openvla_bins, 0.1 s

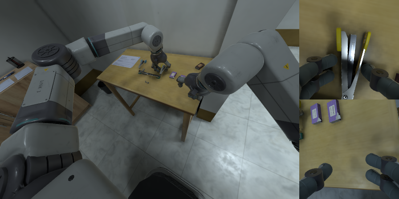R 163 -45 438, 2 5 100, 79 61 -5, 43, tips 0 -31 146, 12 29 147, -12 29 147. L 83 -198 654, 30 33 89, 91 18 -37, 32, tips 0 24 146, 12 -23 147, -12 -27 146. Camera 451, -23 -56 -80

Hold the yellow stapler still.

128 128 128 128 128 128 88 128 128 128 128 128 128 128 128 128 128 128 128 128 128 128 48 128 127 128 128 129 128 128 128 128
